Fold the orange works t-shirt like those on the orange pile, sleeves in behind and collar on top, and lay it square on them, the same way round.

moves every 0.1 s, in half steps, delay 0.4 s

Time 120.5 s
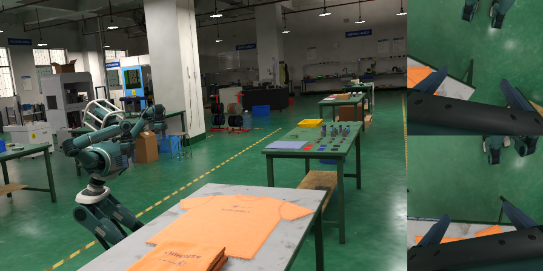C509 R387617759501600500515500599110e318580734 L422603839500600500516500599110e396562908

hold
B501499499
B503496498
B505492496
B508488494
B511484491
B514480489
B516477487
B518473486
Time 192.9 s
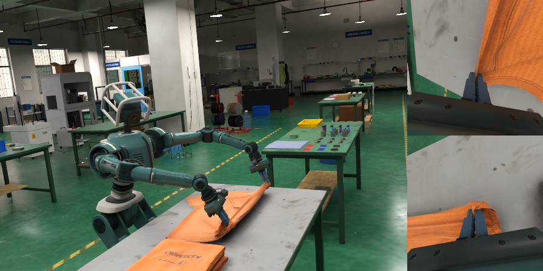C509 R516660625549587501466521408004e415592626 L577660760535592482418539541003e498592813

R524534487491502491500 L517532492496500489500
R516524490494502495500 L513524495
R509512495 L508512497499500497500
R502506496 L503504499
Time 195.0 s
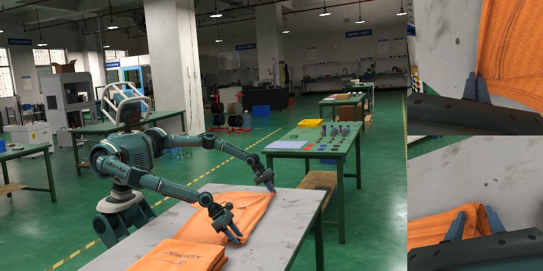C509 R523674616558580484461510408043e422601633 L584673756546586477423551538003e499600807

R492486494499502502500
R488470497500500504500
R487454500502500505500
R483448503504500506500
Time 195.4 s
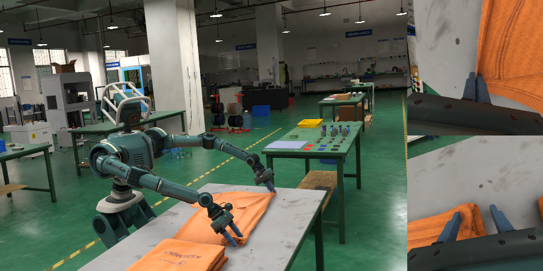C509 R522674614556581481459506409060e422601633 L584673756546586477423551539003e499600807

R481444507505500509500
R480444511506500511500
R480446515508500512500
R479450517509500515500e496460500
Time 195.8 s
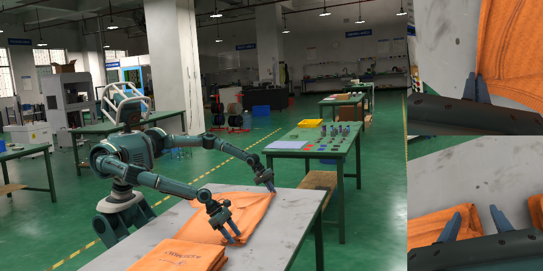C509 R520669613554582480458505409060e420597630 L584673756546586477423551539003e499600807

R481456518507500514500e499466502
R486464516506500511500
R491482509
hold
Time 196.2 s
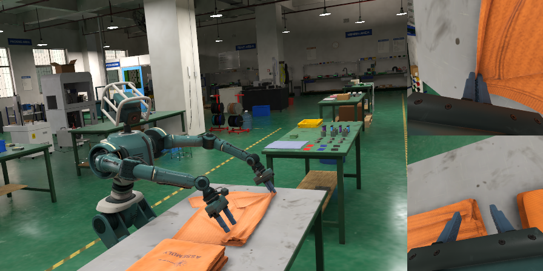C509 R516657615548586483458506410060e417590628 L584673756546586477423551539003e499601807

hold
hold
hold
R498512508500500504482
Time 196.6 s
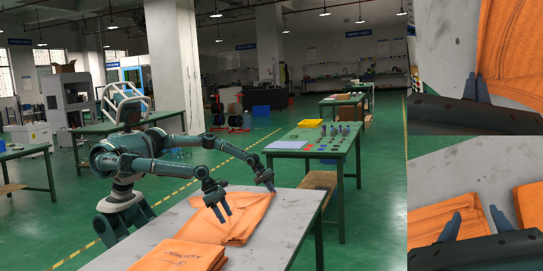C509 R513650617541590487457506410060e417584628 L584673756546586477423551538003e499600807

R496526518500500509500
R495540524502502514500
R495546524501502516500
R496550523501502516500
R497550516501502516500
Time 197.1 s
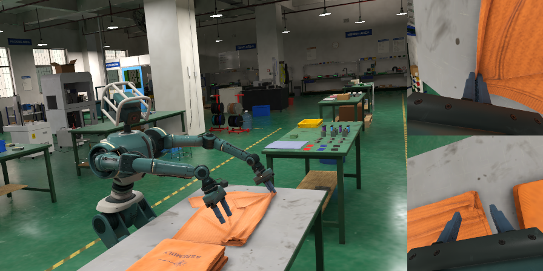C509 R513651619539591487457505410055e417585628 L584673756546586477423551539003e499600807

R497552512503502512500
R498552508503500508500
R498546504502500505500
R499536502500500504500
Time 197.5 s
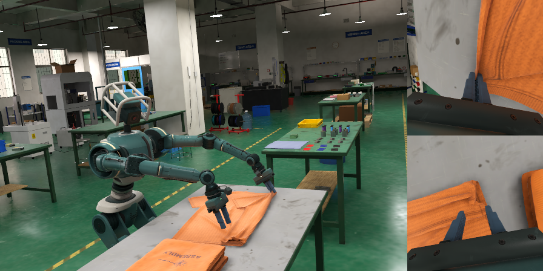C509 R512661623528595487455501411042e422588632 L584673756546586477423551539003e499600807

R502520501501500503500
hold
R500500500
hold
